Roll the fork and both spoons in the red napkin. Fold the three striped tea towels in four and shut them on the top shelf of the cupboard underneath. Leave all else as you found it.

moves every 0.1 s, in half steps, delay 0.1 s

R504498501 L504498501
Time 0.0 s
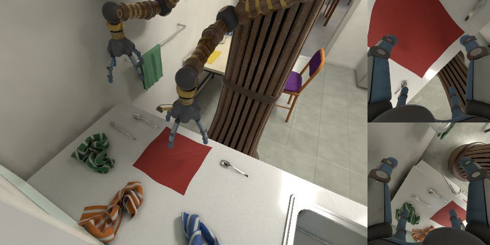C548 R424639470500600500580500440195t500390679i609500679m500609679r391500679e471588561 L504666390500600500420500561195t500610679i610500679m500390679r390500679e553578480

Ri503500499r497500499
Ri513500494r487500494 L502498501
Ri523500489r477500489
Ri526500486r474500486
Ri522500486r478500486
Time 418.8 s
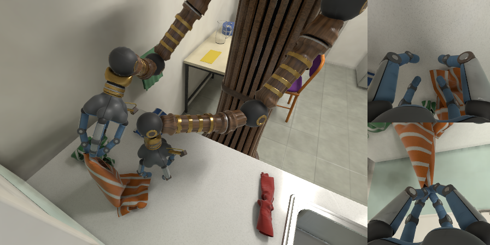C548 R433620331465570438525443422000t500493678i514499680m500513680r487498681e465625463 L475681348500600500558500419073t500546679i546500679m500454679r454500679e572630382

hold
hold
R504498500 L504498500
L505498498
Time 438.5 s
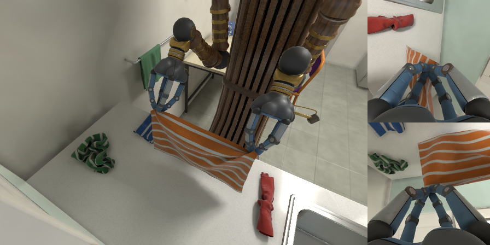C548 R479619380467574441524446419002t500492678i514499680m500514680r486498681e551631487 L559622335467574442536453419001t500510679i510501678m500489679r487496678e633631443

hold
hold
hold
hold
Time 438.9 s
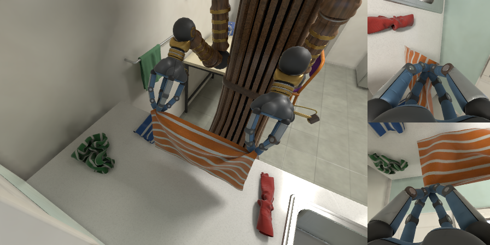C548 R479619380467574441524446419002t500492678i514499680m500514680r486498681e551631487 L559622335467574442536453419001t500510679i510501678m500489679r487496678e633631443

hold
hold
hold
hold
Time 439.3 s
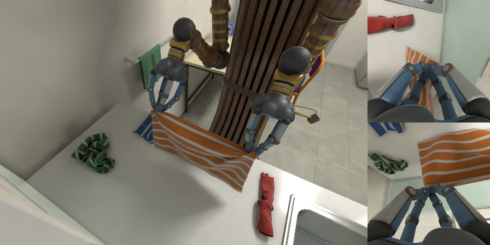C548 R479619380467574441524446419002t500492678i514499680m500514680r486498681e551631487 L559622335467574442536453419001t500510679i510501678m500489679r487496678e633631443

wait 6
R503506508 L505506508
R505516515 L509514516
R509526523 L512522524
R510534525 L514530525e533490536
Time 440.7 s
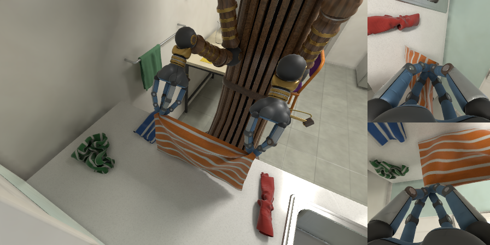C548 R480629384468574441524446419002t500493678i514499680m500514680r486498681e567628490 L561632338467574442536453419001t500510679i511501679m500489679r487496678e639629451

R478526468 L481526467
R480524469 L482524469
R484524470 L483522472
R484524470 L484522470
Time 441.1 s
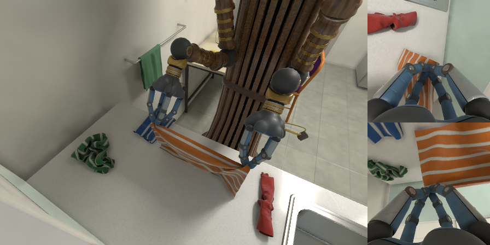C548 R476636376468574442524446419002t500493678i514499680m500514680r486498681e560629488 L556638330467575442536453419001t500510679i511501679m500489679r487496678e637630446

R484524470 L484524470
R481526471 L484528470
R481530471 L484528470
R484530470 L483528472
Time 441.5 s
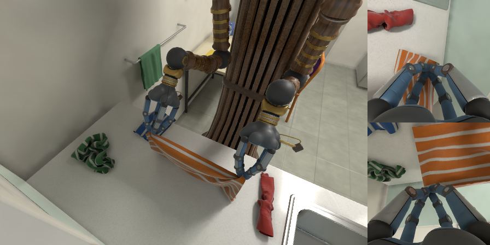C548 R472642370467574442523447419002t500492678i514499680m500514680r486498681e551631488 L553644323467575442536453419001t500510679i511501679m500489679r487496678e634631440

R484528470 L483528472
R483526472 L483528472
R483528472 L484528470
R484528470 L484526470
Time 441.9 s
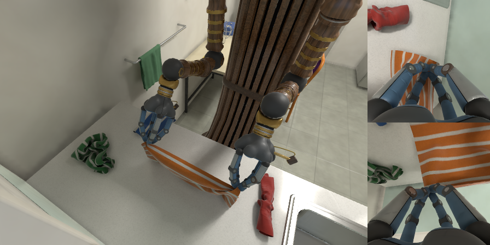C548 R468649362467574442523446419002t500493678i514499680m500514680r486498681e541632487 L549651316467575442536453419001t500510679i511501679m500489679r487496678e632632435

R484528470 L485528473
R484528470 L483526472
R481528471 L483528472
R481528471 L484528470
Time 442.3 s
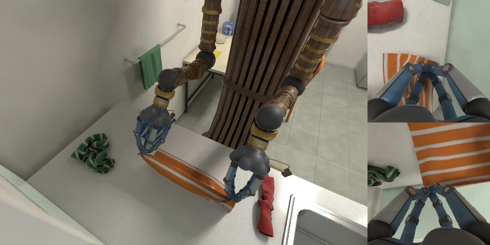C548 R464656355467574442523446419002t500493678i514499680m500514680r486498681e530632487 L545657309467575442536453419001t500510679i511501679m500489679r487496678e630632429

R483528472e435494497 L485528471
R483528472e433492496 L485526471
R481528471e436488493 L485526473
R485526471e442486489 L483526472
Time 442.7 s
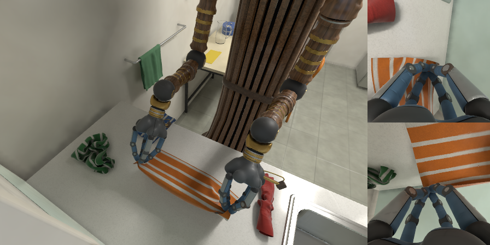C548 R459662348467574442523446419002t500493678i514499680m500514680r486498681e516631486 L541664302467575442536453419001t500510679i511501679m500489679r487496678e627633423

R486522475 L486524475
R489520479 L489520479
R493514485 L493514485
R495508492 L497508492
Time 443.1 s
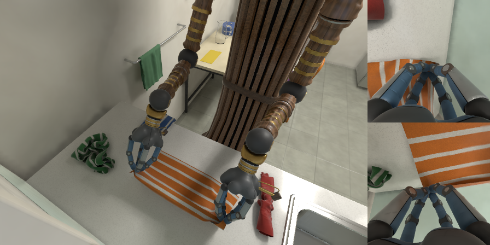C548 R456668343467574442523446419002t500493678i514499680m500514680r486498681e506628483 L538669297467575442536453419001t500510679i511501679m500489679r487496678e625632418

hold
L500498500
hold
R501500503 L501498503
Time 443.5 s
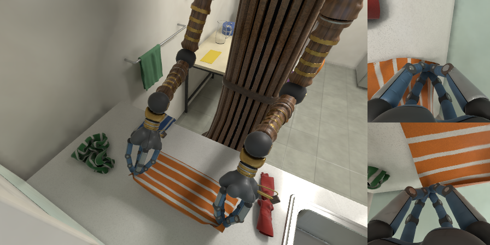C548 R455669340468574441523446419002t500493678i514499680m500514680r486498681e504628482 L537671295467574442536453419001t500510679i511501679m500489679r487496678e624632417

hold
hold
hold
hold
R499496497 L499496497
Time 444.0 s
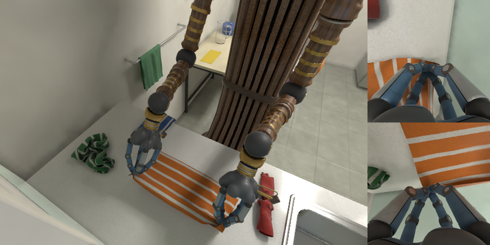C548 R455669340468574441524446419002t500493678i514499680m500514680r486499681e504628482 L537671295467574442536453419001t500510679i511501679m500489679r487496678e624632417

R495494492 L495494490
R491490484 L491492484
R489488479 L489490479
R487488478 L487488478
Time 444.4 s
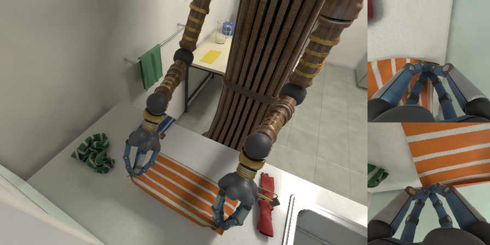C548 R454668338467574441524446419002t500493678i514499680m500514680r486499681e501627481 L535669292467574442536453419001t500510679i511501679m500489679r487496678e623632415

R488486481 L489484479
R492480482 L489482483
R493478485 L493480485
R492480488 L494480487
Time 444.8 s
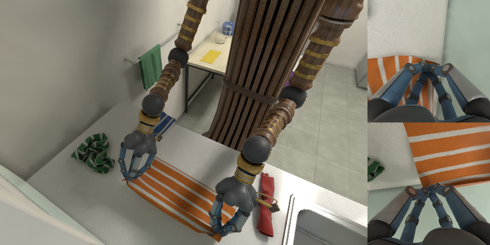C548 R451665333467574441524446419002t500493678i514499680m500514680r486499681e495624477 L532666287467574442536453419001t500510679i511501679m500489679r487496678e621631409

R493482491 L495482490
R497486492 L495486492
R498490495 L498490495
hold
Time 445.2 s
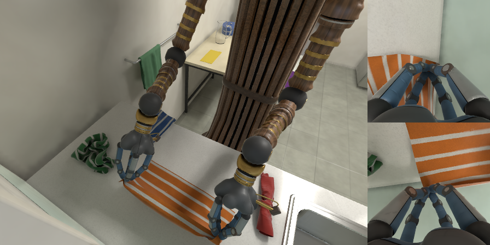C548 R450662330468574441523446419002t500493678i514499680m500514680r486498681e491622474 L531663285467574442536453419001t500510679i511501679m500489679r487496678e619631406

hold
L501498503
hold
R501498503
hold
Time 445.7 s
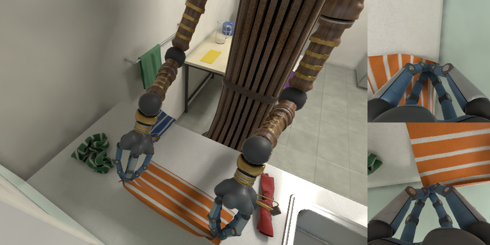C548 R450662330468574441524446419002t500493678i514499680m500514680r486499681e490621474 L531663284467574442536453419001t500510679i511501679m500489679r487496678e619631405

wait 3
R505498508503500499500 L505496504505500498500
R508498514506500496500 L506496507511500494500
R512498519511500494500 L507498509514500490500
R512500524515500493500 L510504512517500489500
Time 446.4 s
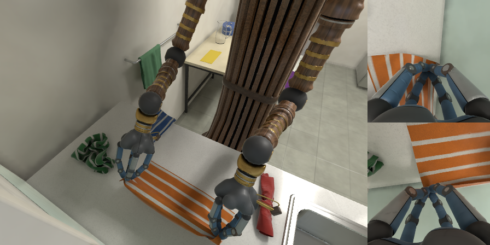C548 R450662332469576443523448418002t500493678i514499680m500514680r486498681e490621474 L531663285469577445535455418001t500510679i511501679m500489679r487496678e618630404

R512508524515500493500 L511510515516500491500
R514514520514500492500e480490490 L511514517514500492500
R512518519514500492500 L512516519512500492500
R511518521514500492500 L512518519513500494500
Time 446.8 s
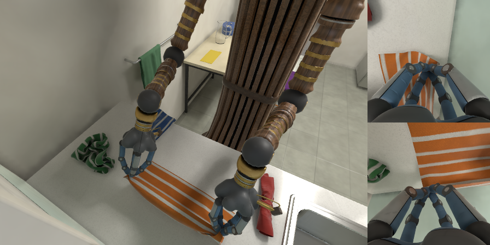C548 R453664336473583451520455413002t500493678i514499680m500514680r486499681e488620473 L534666288474585454532463413001t500510679i511501679m500489679r487496678e616629400

R511518521514500492500 L510518519513500494500
R512518519514500490500 L513518518514500492500
R510518519514500492500 L511518517512500492500
R510518519514500492500 L511518517512500492500
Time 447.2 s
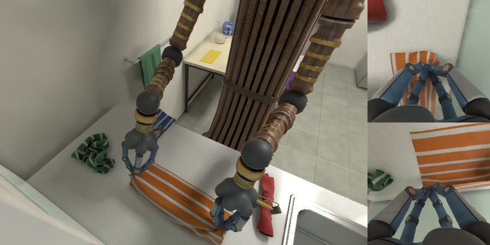C548 R456669341478589460518463409002t500493678i514499680m500514680r486498681e486619472 L536670293479590462530469410001t500510679i511501679m500489679r487496678e616629398

R512520519514500492500 L510518519514500492500
R512520519514500492500 L511518517514500492500
R512520519514500492500 L511518517514500492500
R510520519514500492500 L513518518514500492500
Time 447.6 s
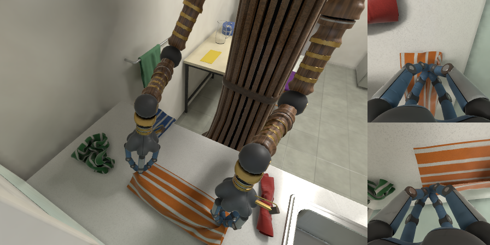C548 R458674345483594469516472405002t500493678i514499680m500514680r486499681e485618470 L538675296484594471529476407001t500510679i511501679m500489679r487496678e614628396

R510520519514500492500 L511518517514500492500
R510518519514500492500 L511518517513500494500
R510518519514500492500 L510518519513500494500
R510518519514500492500 L511518517512500492500
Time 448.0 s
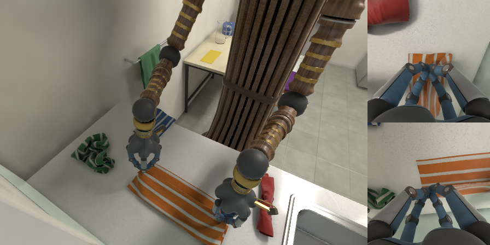C548 R460679349489597479515481403002t500493678i514499680m500514680r486499681e484617467 L540679300489597481528484405001t500510679i511501679m500489679r487496678e613628394

R511518517512500492500 L510516514511500494500
R510514514511500494500 L508514514508500495500
R506510511508500497500 L506510511506500496500
R503506508505500498500 L505504508505500498500
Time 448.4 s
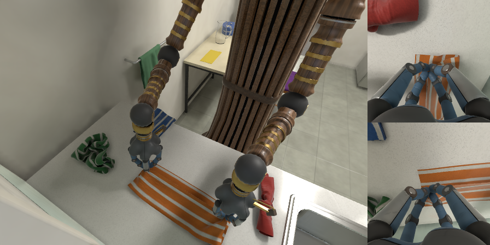C548 R462683353494599488514489402002t500493678i514499680m500514680r486499681e483615464 L542683304494599488527491404001t500510679i511501679m500489679r487496678e612627392

R502502505 L503500503
hold
hold
L501498503
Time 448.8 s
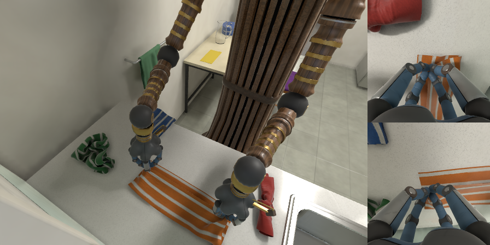C548 R463684353495599490514491401002t500493678i514499680m500514680r486499681e483615464 L543684304495599491527493404001t500510679i511501679m500489679r487496678e612627392

hold
R502498505 L503500503501500498500
R505500508503500499500 L504502506503500497500
R510500512505500498500 L505504510505500498500
R511500515505500498500 L506504511505500498500
R511502517505500498500 L508506512506500496500
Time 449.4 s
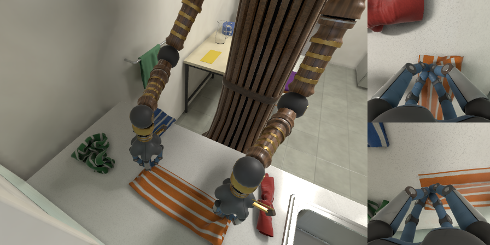C548 R464684355496600492514493401002t500493678i514499680m500514680r486499681e483615464 L543685305496600493527494404001t500510679i511501679m500489679r487496678e612627391

R509504516506500496500 L508506512506500496500
R509506516506500496500 L506508511505500498500
R509508516506500496500 L505510510505500498500
R508512514505500498500 L506510511505500498500
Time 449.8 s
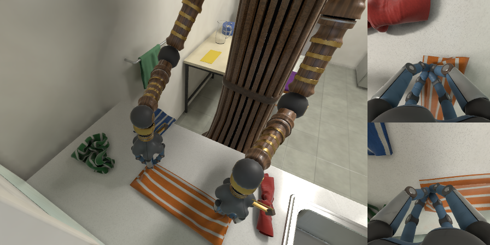C548 R466685358499600496514496401002t500493678i514499680m500514680r486499681e483615464 L544687308499600497527498404001t500510679i511501679m500489679r487496678e612626391

R506512511505500498500 L507508509503500497500
R506512511 L505508508
R503510508e494496498 L503506508
R502508505 L503504508
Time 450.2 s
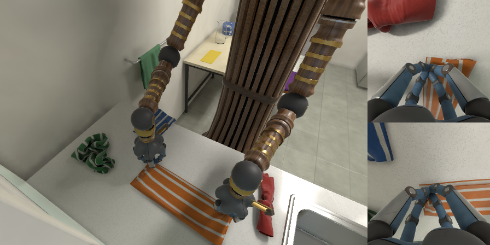C548 R467688360500600500514500401002t500493678i514499680m500514680r486499681e484616464 L545689309500600500527500404001t500510679i511501679m500489679r487496678e611626391

R500504504 L504502506
R503502503
L502498501
hold
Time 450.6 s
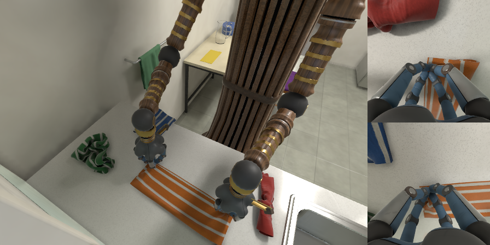C548 R467690361500600500514500401002t500493678i514499680m500514680r486499681e484616465 L546690310500600500527500404001t500510679i511501679m500489679r487496678e612627392

hold
Ri491501495 Lt500484490i479499486m500521486r521504487
Rt500495500i499501497m500500497r502501496 Lt500494494i490499492m500510492r510504492
Rt500476504i514501499m500515499r486501498 Lt500514499i512499498m500488498r490504498
Rt500473501i524501499m500525499r473501500 Lt500523500i528499501m500472501r475504500
Rt500479500i524501500m500525501r476501500 Lt500525501i531498502m500469502r472503502
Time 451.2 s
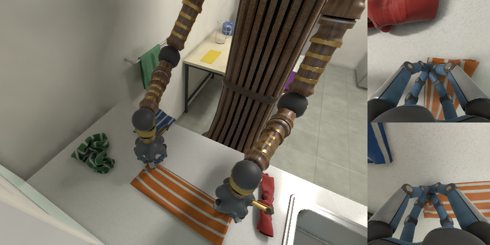C548 R467690361500600500514500401020t500480680i519500678m500519678r481499679e484616465 L546690310500600500527500404010t500516678i514501676m500486676r484499676e612627392

Rt500486498m500516501 Lt500520501i522499503m500478503r479501503
Lt500510500i509500501r491500501
Lt500504500m500498500
hold
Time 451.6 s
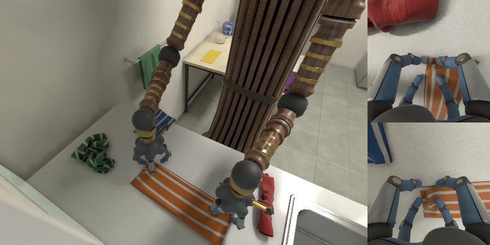C548 R467690361500600500514500401059t500460679i539500679m500539679r461500679e484616465 L546690310500600500527500404061t500540679i540500679m500460679r460500679e612627392

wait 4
R501496503
hold
L501496503
hold
hold
